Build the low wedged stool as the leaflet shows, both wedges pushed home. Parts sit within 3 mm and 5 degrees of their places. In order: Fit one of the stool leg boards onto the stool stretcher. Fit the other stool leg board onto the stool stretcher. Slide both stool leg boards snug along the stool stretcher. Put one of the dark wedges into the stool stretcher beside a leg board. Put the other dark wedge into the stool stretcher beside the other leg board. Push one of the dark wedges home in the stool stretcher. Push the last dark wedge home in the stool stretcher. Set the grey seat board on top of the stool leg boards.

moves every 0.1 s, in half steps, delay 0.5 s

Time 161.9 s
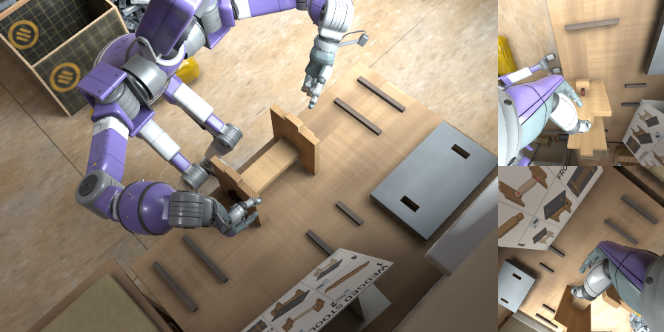C562 R472770359570541558475591466019t515523624i515571625m507543574r490540566e382759368 L510774434465531412511407464019t515477624i515429625m506456574r490460566e513771529

Re494470509
Re496470509
Re499474508
hold
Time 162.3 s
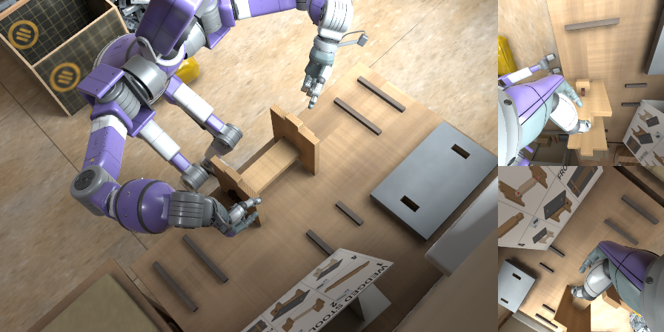C562 R472770359571541558475591466019t515523624i515571625m507543574r490540566e380754369 L510774434465531412511407464019t515477624i515429625m506456574r490460566e513771529

hold
hold
hold
hold
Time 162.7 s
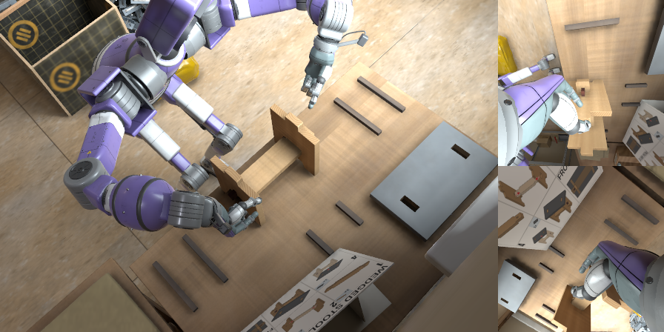C562 R472770359570541558475591466019t515523624i515571625m507543574r490540566e379747371 L510774434465531412511407464019t515477624i515429625m506456574r490460566e513771529

B501502499
B502505499
B504508498
B506512497
B509516496
